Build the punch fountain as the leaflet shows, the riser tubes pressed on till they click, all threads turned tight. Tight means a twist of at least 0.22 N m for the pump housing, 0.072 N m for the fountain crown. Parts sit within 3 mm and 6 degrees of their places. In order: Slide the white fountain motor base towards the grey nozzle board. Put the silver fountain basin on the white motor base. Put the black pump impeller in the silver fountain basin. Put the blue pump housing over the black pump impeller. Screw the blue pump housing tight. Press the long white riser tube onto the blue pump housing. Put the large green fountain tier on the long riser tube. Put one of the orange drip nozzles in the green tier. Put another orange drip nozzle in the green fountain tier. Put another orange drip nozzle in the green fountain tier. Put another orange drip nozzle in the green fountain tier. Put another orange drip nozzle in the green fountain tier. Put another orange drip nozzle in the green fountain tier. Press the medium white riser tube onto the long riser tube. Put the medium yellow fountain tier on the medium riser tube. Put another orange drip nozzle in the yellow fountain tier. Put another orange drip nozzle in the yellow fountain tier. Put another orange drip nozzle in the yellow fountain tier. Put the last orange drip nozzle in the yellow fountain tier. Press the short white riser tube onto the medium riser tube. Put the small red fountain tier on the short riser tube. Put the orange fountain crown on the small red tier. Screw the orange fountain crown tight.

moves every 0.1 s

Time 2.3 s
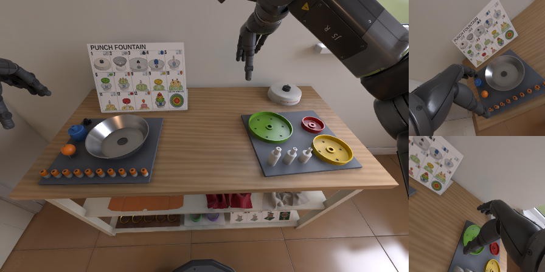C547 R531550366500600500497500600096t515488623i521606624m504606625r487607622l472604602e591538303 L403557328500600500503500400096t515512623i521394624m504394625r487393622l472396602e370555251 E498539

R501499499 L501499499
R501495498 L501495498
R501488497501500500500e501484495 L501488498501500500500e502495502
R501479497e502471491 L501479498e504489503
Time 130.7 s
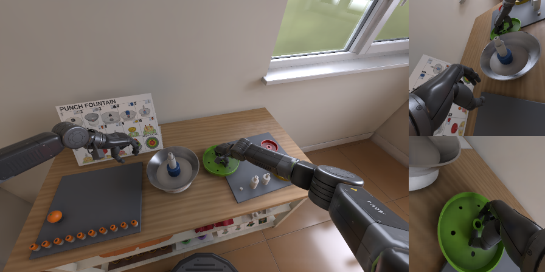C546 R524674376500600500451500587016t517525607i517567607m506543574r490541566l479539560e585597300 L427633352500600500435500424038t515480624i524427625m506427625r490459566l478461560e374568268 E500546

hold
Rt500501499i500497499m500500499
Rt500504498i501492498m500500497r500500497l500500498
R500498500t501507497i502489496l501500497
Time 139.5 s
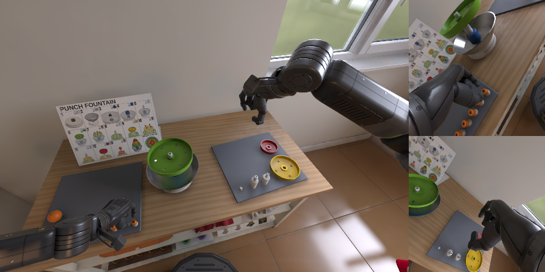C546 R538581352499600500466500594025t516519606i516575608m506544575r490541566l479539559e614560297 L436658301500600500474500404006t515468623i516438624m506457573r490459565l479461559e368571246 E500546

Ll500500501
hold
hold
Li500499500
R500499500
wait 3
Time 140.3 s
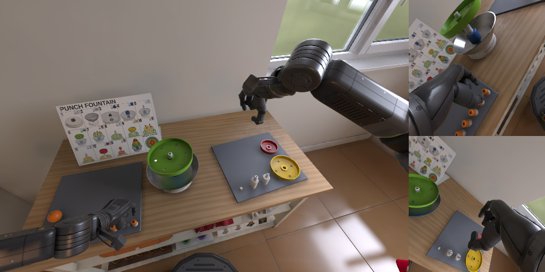C546 R538581352500600500466500594025t516519606i516575608m506544575r490541566l479539559e613560297 L436658301500600500474500404014t515473624i515433625m507456575r490459566l479461560e368571246 E500546

L501510499
L501519499
L501520499
L501513500t500498500i500502500
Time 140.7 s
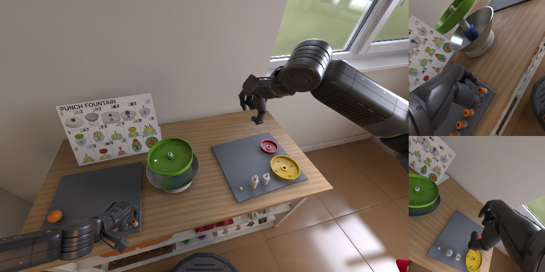C546 R538581352500600500466500594025t516519606i516575608m506544575r490541566l479539559e613560297 L436664301500600500474500404014t515473624i515433625m507456575r490459566l479461560e369575247 E500546

L501507500t500496500i500504500
L501503500t500496500
Lt500496500i500504500
Lt500496500i500504500
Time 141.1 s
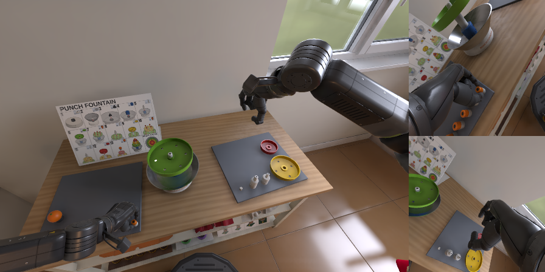C546 R538581352500600500466500594025t516519606i516575608m506544575r490541566l479539559e613560297 L437666301500600500474500404008t515469624i515437625m507456575r490459566l479461560e370576247 E500546

Li500504500
Lt500499500
L500497500t500497499i500504499m500500499r500500499l500500499
L500489500t500492498i501507498m500500497r500500497l500500497
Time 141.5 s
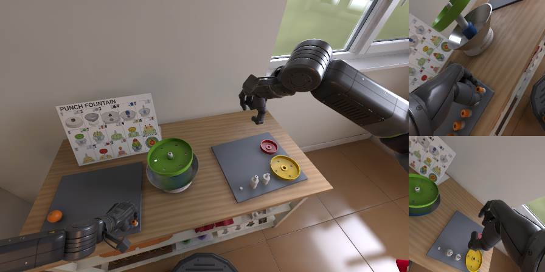C546 R538581352500600500466500594025t516519606i516575608m506544575r490541566l479539559e613560297 L437665301500600500474500404005t515468624i515439626m507456574r490459566l479461559e370576247 E500546

L501478503i501507497l501500497
L505467514t501491498i502508498m500500497r500500497
L509461525500499500500i501508498m500500497r500500497l501499497
L511458533500498500500m500500497
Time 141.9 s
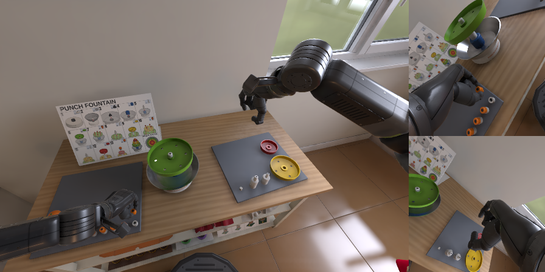C546 R538581352500600500466500594025t516519606i516575608m506544575r490541566l479539559e613560297 L439652308500600500475500403004t515467624i516439626m507456570r490460562l479460556e369572249 E500546

L512458537500498500500m500500497r500500497l500500498e503498521
L513457539500498500500m500500497r500499497l500500498
L513458538
L515458537500498500500m500500497r500499497l500499498
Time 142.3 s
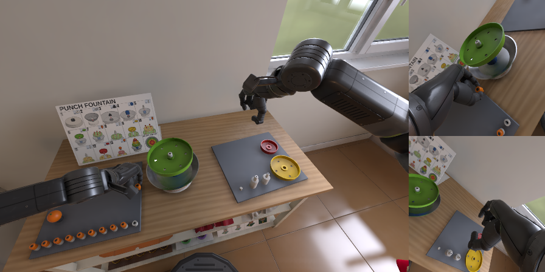C546 R538580352500600500466500594025t516519606i516575608m506544575r490541566l479539559e613560297 L444634324500600500477500403004t515467624i515440626m507456567r490459559l479460553e371572258 E500546

L517459536500498500500
L524463536500498500500m500500497r500499498l500499498
L530470537500498500500
L538481537500497500500e533511550
